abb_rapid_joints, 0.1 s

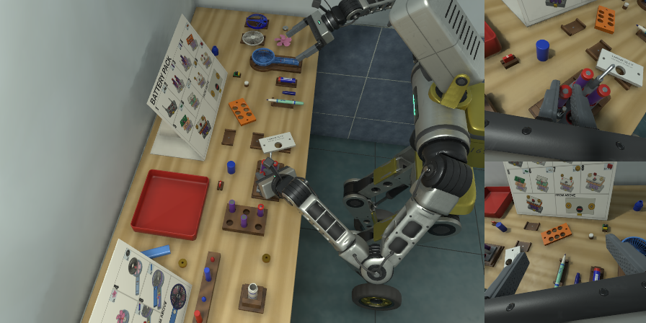R joints -47 87 54 129 -106 43 22, 458 -300 231, 76 30 -57, 37 -93 0, 110. L joints 21 31 -19 110 -122 67 -20, 502 127 80, 50 -61 -62, -77 -64 0, 17. Torso joints 383. Base. Camera 428 860 1224, 10 -55 -83, -99 -17 -1
T_ROB_R: MoveAbsJ [-47.3,87.4,53.5,129.1,-106.1,43.3,22.5], vmax, fine, tool0;
T_ROB_R: g_MoveTo 110.0;
T_ROB_L: MoveAbsJ [21.1,31.3,-18.7,110.1,-122.1,67.5,-20.1], vmax, fine, tool0;
T_ROB_L: g_MoveTo 17.1;
Set_torso [383.1];
Set_base [0.0,0.0,0.0];

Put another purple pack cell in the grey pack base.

T_ROB_L: MoveAbsJ [20.7,31.2,-18.9,109.8,-122.4,66.9,-20.5], vmax, fine, tool0;
T_ROB_L: g_MoveTo 9.1;
Set_base [-0.1,0.0,0.0];
